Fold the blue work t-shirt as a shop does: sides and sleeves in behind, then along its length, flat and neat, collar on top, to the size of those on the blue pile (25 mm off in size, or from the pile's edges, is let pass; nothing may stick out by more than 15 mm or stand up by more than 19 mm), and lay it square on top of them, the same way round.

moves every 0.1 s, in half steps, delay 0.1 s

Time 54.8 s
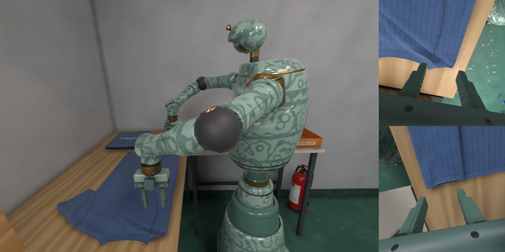C518 R467614527500600500400500503051e518526568 L463614377500600491600500497051e512530335

B508501498
B510502498
B512502497
B515502496
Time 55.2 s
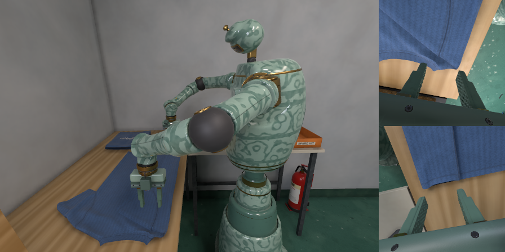C518 R464614528500600500400500503051e516526569 L459614378499600491600500496051e508530335

B517502495
B519503495
B521504495
L500500500 B523504494
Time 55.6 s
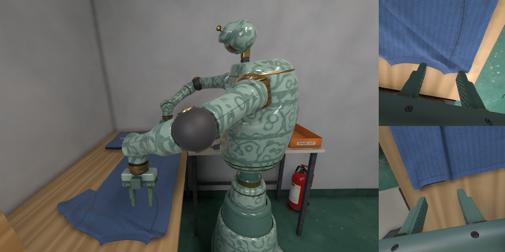C518 R458614529500600500400500505051e511526569 L451614380499600491600500495051e500530336

B525504494
B526504493
B527504493
B528504493
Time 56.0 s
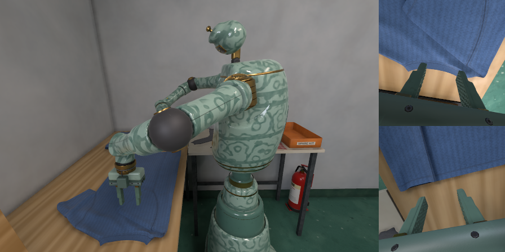C518 R449614531500600500400500507051e502526570 L438614382499600492600500493051e487530337

B529504493
B529504492
B529504492
B530504493
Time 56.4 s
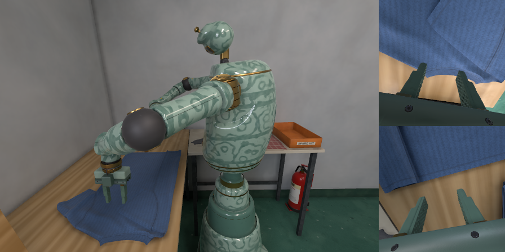C518 R438614534500600500400500509051e493526572 L425614385499600492600500491051e473530339

B530505493
B529505493
B528504492
B527504493
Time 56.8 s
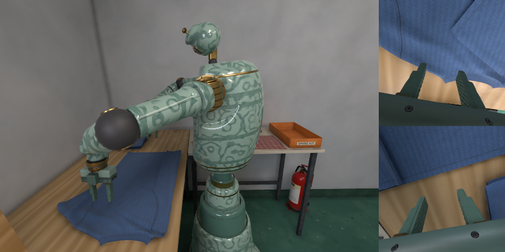C518 R428614537500600500401500511051e483526573 L411614388499600492599500489051e458530341

B526504493
B525504494
B524503494
B522503495
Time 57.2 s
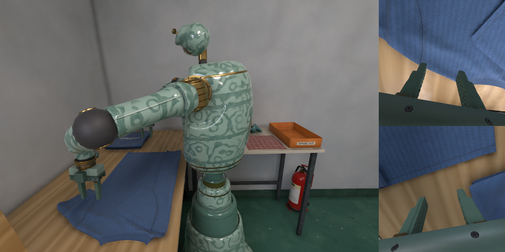C518 R418614539500600500401500513051e474526575 L399614391499600492599500487051e444530343

B520503495
B517503495
B515502496
B513502497
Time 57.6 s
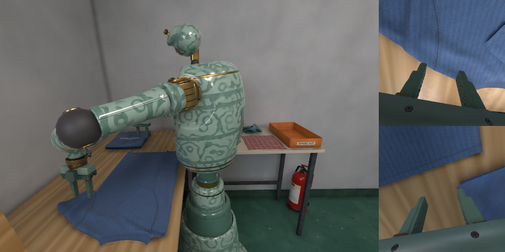C518 R412614542500600500401500514051e468526577 L390614393499600492599500485051e434530345

B511502497
B508501497
B506501498
hold
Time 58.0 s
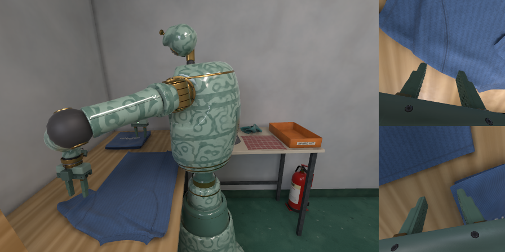C518 R408614543500600500401500515051e464526578 L385614395499600492599500484051e429530346

hold
hold
hold
hold
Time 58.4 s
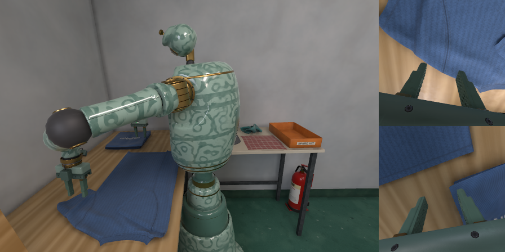C518 R408614543500600500401500515051e463526578 L385614395498600492599500484051e428530347

hold
R493506495500498500500 L487506504500498500500
R480512487500496500500 L470512511502496499500
R464524477500494500500 L447524519504494500500
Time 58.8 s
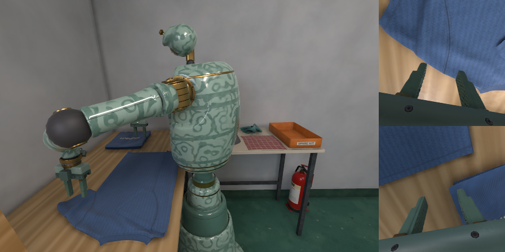C518 R407614542500600500401500514051e463527577 L383615396499600492599500485051e427530347

R455532471500494500500 L428532526506492499500
R450536467500492500500 L420536528506492499500
R448536468500490500500 L418534529507492501500
R447536466501490502500 L419534531505492502500
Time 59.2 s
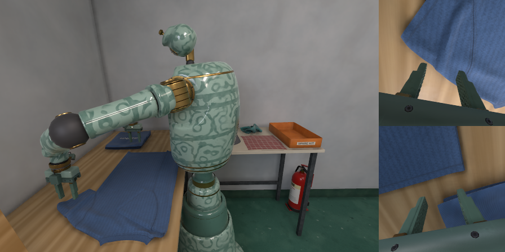C518 R397621536501600500400501509051e455532569 L368621401500600496600499491051e420535358

R450534467501492502500 L421534530505492502500
R461528475500494500500 L438528524505492502500
R474518484 L456518515
R488508493501498502500 L479506506501498502500
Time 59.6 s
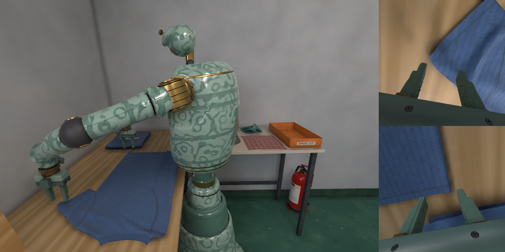C518 R388628531501600500400501504051e447538556 L354628407501600500600499497051e413542374

R496502497
L500498500
L500500500
hold
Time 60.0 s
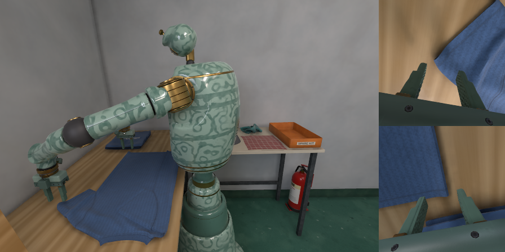C518 R387629530500600500400500503051e446540553 L352629408500600500600500497051e412543378

hold
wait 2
R503498501
hold
hold
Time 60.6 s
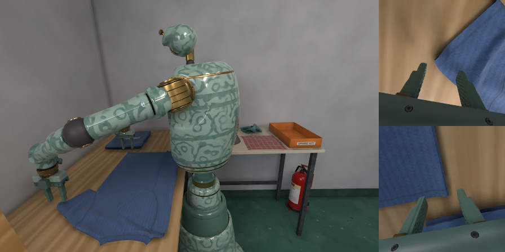C518 R387629530500600500400500503051e446540554 L352629408500600500600500497051e412543378

hold
R502504499 L500506500
R502512499 L499514498
R502522499 L499522498
R501528497 L498526496
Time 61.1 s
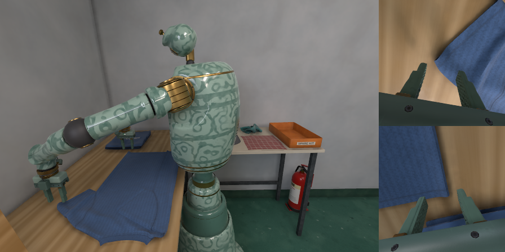C518 R387630530500600500400500503051e447540553 L352630407500600500600500497051e412544379

R501530497 L498530496
R502530499 L498530496
R502524499 L498524496
R502518499 L499518498
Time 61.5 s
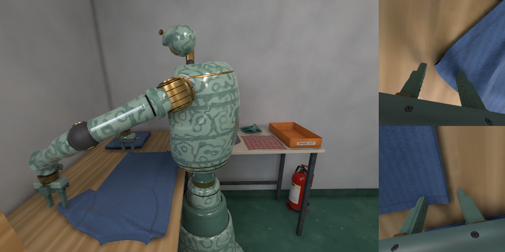C518 R387636530501600500400500503051e446545550 L352636407500600500600500497051e412548383

R500508500
hold
R502500499
hold
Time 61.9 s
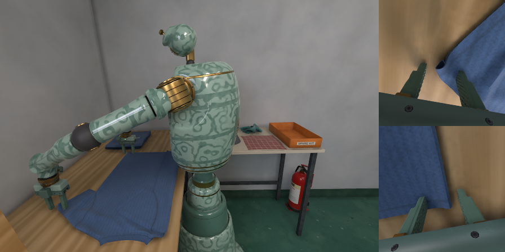C518 R387639529500600500400500503051e446546549 L351638407500600500600500497051e412550385

L502502499
hold
R500502500
R500504500500500500494 L502502499500500500494
hold
R502500499
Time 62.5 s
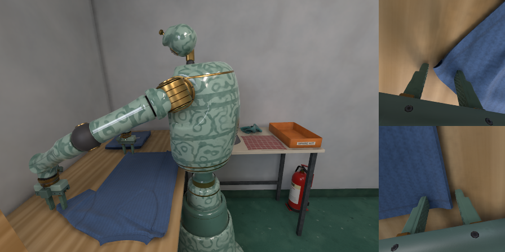C518 R388639529500600500400500503045e447547549 L352638407500600500600500497045e412550385

hold
hold
hold
R500500500500500500495 L502502499501500502495
hold
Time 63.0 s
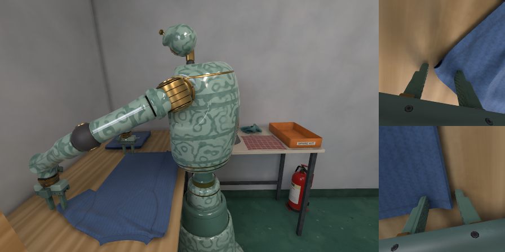C518 R388639529500600500400500503045e447547549 L352638407500600500600500497044e412550385

R502500499
hold
hold
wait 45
R500500500500500500494 L502502499500500500493
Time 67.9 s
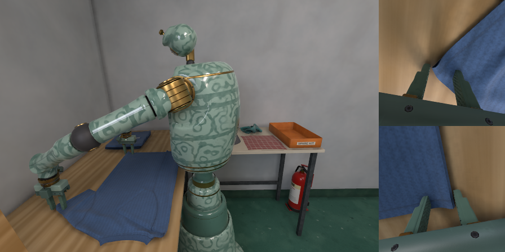C518 R388639529500600500400500503040e447547549 L352638407500600500600500497040e413550384

hold
R502500499
L500502500
R501500502500500500493 L502502499498500501495
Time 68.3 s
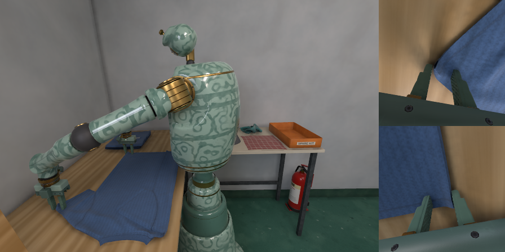C518 R388639529501600500400501503034e447547549 L352638407500600500600500497033e413550384

hold
R502500499 L502502499
R502500499
R502500499501500502496 L502502499500500500494
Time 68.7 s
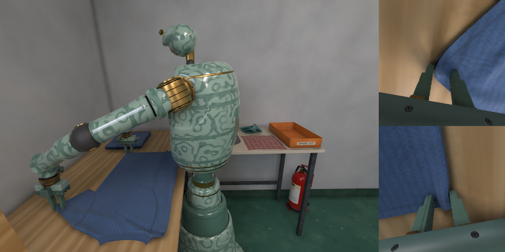C518 R388639529501600500400501503027e447547550 L352638407500600500600500497028e413550383

hold
L502502499
hold
R501500502498500501494 L502502499501500502495
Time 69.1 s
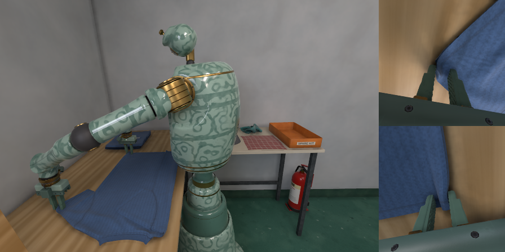C518 R388639529500600501400500503023e447546550 L352638407500600500600500497022e413550383

R503500501
L502502499500500500500
hold
hold
